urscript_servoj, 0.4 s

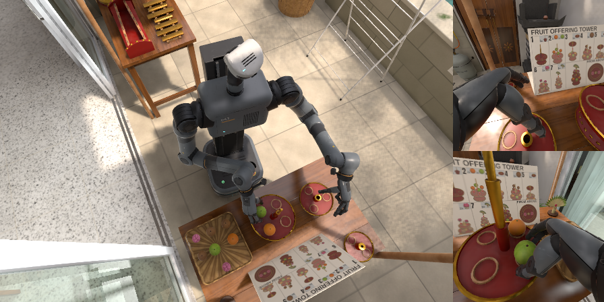R joints 5 14 -45 122 -19 -82 86, 495 -13 133, 24 43 -87, 88 -48 0, 65, tips 16 6 124, 27 87 125, 6 88 125, -13 41 63. L joints -1 33 7 120 47 -70 39, 553 303 168, 14 -55 -82, -97 -24 0, 96, tips 17 12 122, 29 -106 124, 6 -106 125, -13 -41 67. Torso joints 625. Base. Camera 616 -182 1335, -36 8 -93, 28 96 -3
servoj([0.0871, 0.2364, -0.7876, 2.1303, -0.3248, -1.4253, 1.5056]) # right
rq_move(82) # right
set_thumb([0.016, 0.006, 0.124]) # right
set_index([0.027, 0.087, 0.125]) # right
set_middle([0.006, 0.088, 0.125]) # right
set_ring([-0.013, 0.041, 0.063]) # right
servoj([-0.0157, 0.5836, 0.1267, 2.0973, 0.8279, -1.2164, 0.6731]) # left
rq_move(0) # left
set_thumb([0.017, 0.012, 0.122]) # left
set_index([0.029, -0.106, 0.124]) # left
set_middle([0.006, -0.106, 0.125]) # left
set_ring([-0.013, -0.041, 0.067]) # left
set_torso([0.625])
set_base([0.000, 0.000, 0.0000])

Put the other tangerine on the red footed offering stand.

servoj([0.1452, 0.2793, -0.6505, 2.2315, -0.1388, -1.4847, 1.3654]) # right
rq_move(80) # right
set_thumb([0.017, 0.006, 0.124]) # right
set_index([0.028, 0.088, 0.125]) # right
set_middle([0.006, 0.088, 0.124]) # right
set_ring([-0.013, 0.041, 0.067]) # right
servoj([-0.0575, 0.4381, -0.1075, 2.2386, 0.3461, -1.2465, 1.0111]) # left
rq_move(73) # left
set_thumb([0.017, -0.006, 0.124]) # left
set_index([0.027, -0.087, 0.125]) # left
set_middle([0.006, -0.087, 0.125]) # left
set_base([0.000, 0.000, 0.0003])
